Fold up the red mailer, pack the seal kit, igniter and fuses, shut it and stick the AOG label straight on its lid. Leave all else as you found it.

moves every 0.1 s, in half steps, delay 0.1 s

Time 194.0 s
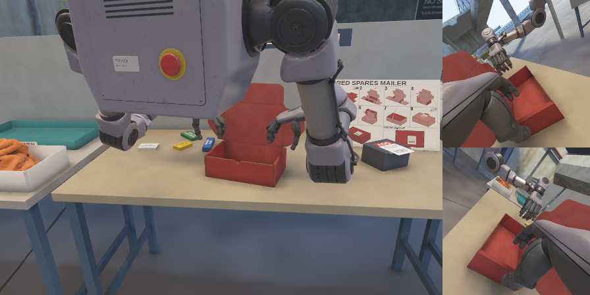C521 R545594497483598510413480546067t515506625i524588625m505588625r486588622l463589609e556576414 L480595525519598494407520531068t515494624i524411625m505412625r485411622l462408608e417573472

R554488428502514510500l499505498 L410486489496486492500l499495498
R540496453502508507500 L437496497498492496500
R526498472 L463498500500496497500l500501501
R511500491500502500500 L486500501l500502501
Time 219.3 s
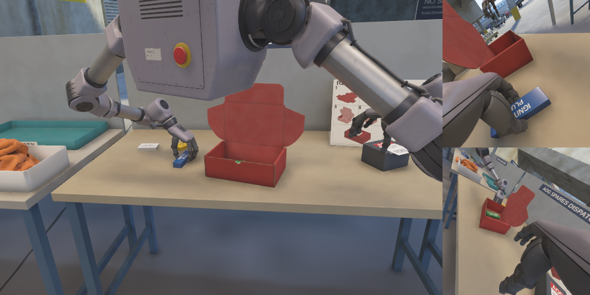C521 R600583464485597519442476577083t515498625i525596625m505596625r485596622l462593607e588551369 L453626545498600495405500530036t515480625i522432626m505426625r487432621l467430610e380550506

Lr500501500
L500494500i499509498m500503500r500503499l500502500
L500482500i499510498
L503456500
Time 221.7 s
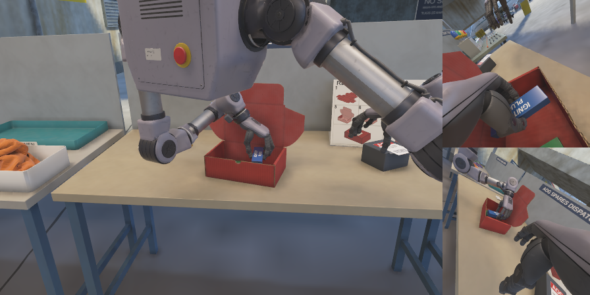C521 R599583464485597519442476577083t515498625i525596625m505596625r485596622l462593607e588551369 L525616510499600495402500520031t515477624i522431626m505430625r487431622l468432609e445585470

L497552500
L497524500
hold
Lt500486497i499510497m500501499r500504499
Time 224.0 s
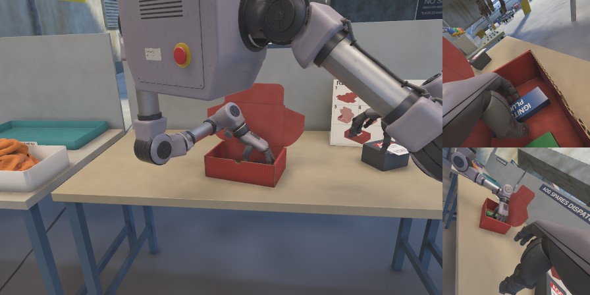C521 R600583464485597519442476577083t515498625i525596625m505596625r485596622l462593607e588551369 L524623510499600495402500520050t515486624i523421626m505421625r486421622l465420609e443585469

L499402502t500508500i501492500m500492500r499492500l498492500
L490404505t500510500i501490500m500490500r499490500l498491499
L477416512500504500500t500511500i501490500m500489500r499489500l498492498
L445452524500510500500
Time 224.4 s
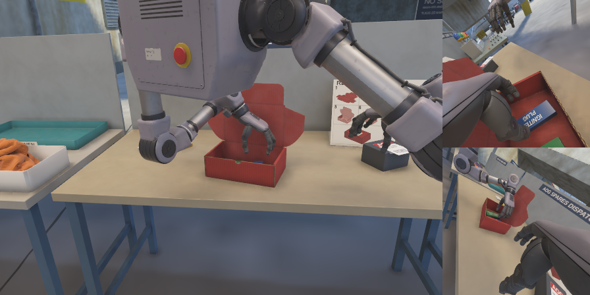C521 R600583464485597519442476577083t515498625i525596625m505596625r485596622l462593607e588551369 L523602511500600495402501520068t515495625i524411626m505411625r485411622l463411609e445585475

L415484538500514500500
L398500542498514499500r500499500
L397504541498516499500
L398506539500516500500
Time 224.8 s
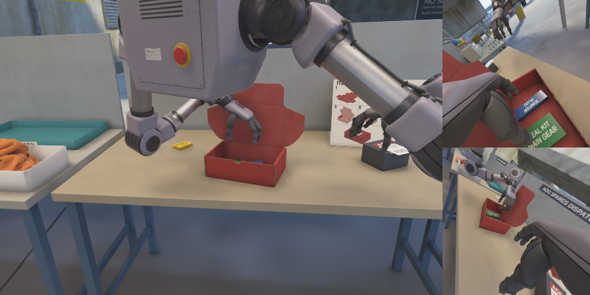C521 R600583464485597519442476577083t515498625i525596625m505596625r485596622l462593607e588551369 L509598517500600496404501528080t515501624i525406626m505406625r485405622l462407608e427583490

L398506542500516500500
L397506544500516500500
L399508545500516500500
L400510549499516502500
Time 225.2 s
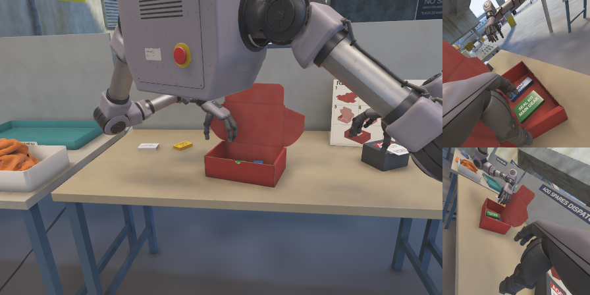C521 R600583464485597519442476577083t515498625i525596625m505596625r485596622l462593607e588551369 L485599527500600496409502540080t515501624i525406626m505406625r485405622l462407607e392562508

L405510553499516502500
L411510558500518503500
L415512567500518503500
L427514574500516503500
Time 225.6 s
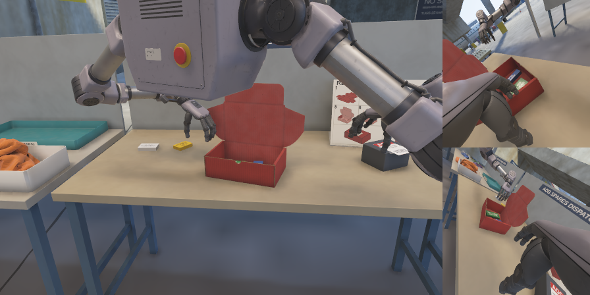C521 R600583464485597519442476577083t515498625i525596625m505596625r485596622l462593607e588551369 L467600537499600495413501550080t515501624i525406626m505406625r485405622l462407607e381545515

L435514586500518503500
L449512594502516501500
L463512600502514501500
L473512603500514503500
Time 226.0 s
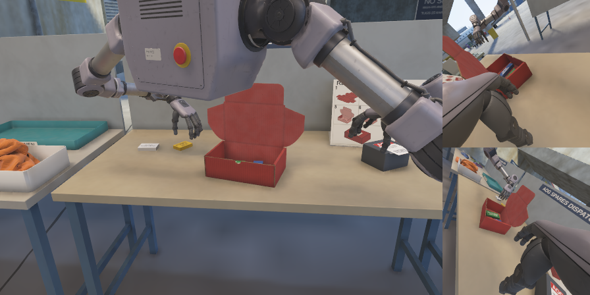C521 R600583464485597519442476577083t515498625i525596625m505596625r485596622l462593607e588551369 L452603557498600495421501561080t515501624i525406626m505406625r485405622l462407607e385545522

L481508602500512503500
L487506596502510501500
L487504586502510501500
L494502560
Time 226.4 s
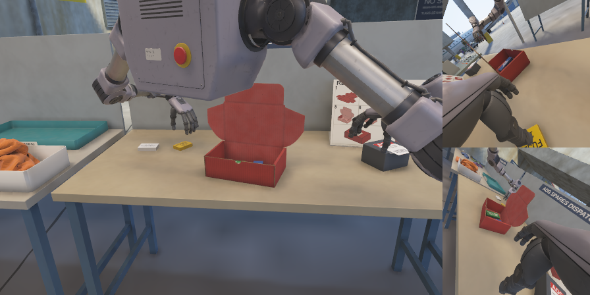C521 R600583464486597519442476577083t515498625i525596625m505596625r485596622l462593607e588551369 L447605578498600496426501567080t515501624i525406626m505406625r485405622l462407607e401551531

L500500534
L501502514
L500502503502502501500
hold
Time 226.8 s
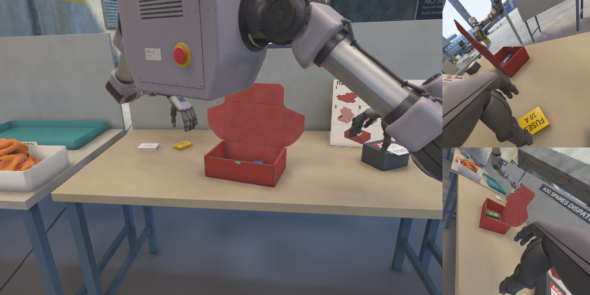C521 R600583464486597519441476577083t515498625i525596625m505596625r485596622l462593607e588551369 L447605585497600496427501568080t515501624i525406626m505406625r485405622l462407607e405551535

hold
L500536503502498501500
L499574504500496503500
L500596500
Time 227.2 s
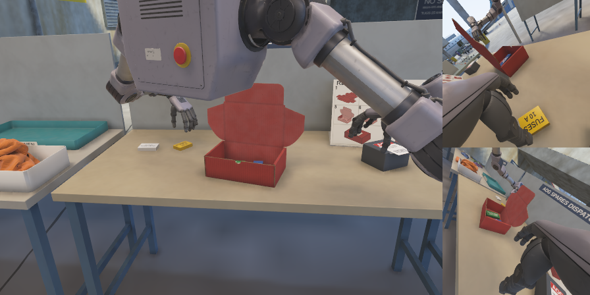C521 R600583464485597519442476577083t515498625i525596625m505596625r485596622l462593607e588551369 L446610585496600497427499568080t515501624i525406626m505405625r485405622l462407607e408553534

L500590500
L500560500
L500534500
hold
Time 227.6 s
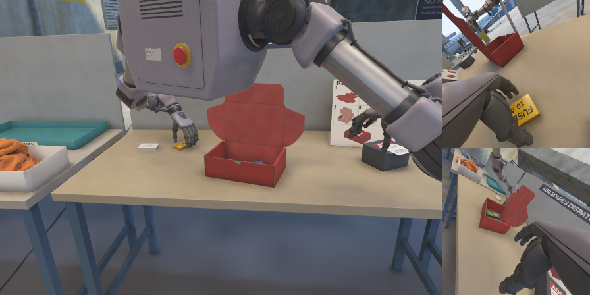C521 R600583464486597519442476577083t515498625i525596625m505596625r485596622l462593607e588551369 L446625585496600496427500568080t515501624i525406626m505405625r485405622l462407607e414556535

hold
hold
Lt500499500m500502500r500501500l502507502
Lt500496500i500504500m500505500r500505500l502511502
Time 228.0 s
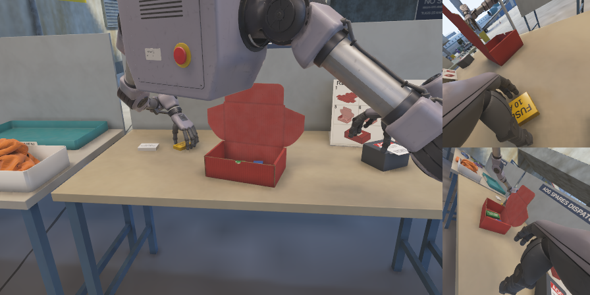C521 R600583464485597519442476577083t515498625i525596625m505596625r485596622l462593607e588551369 L446626585496600496427499568079t515501624i525406626m505406625r485405622l463409608e414557535

hold
Lt500496500m500505500r500505500l501506500
Lt500496500i500504500m500505500r500505500l501504500
Lt500496500m500505500r500505500l501504500
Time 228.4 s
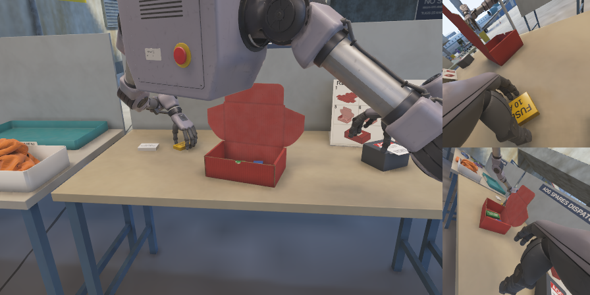C521 R600583464485597519442476577083t515498625i525596625m505596625r485596622l462593607e588551369 L446626585496600496427499568071t515496624i524410626m505411625r485411622l465419609e414557535

Lt500496500i500504500m500505500r500505500l501505500
Lt500496500i500504500m500505500r500505500l501504500
Lt500496500i500504500m500505500r500505500l501504500
Lt500496500i500504500m500505500r500505500l501505500
